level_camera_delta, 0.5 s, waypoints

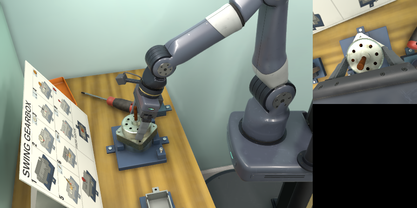R -68 701 759, -33 94 -7, -22 0 98, 90. Base. Camera 791, -1 63 77, 100 1 0

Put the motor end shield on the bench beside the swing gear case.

R501500500500500500490 B500500500
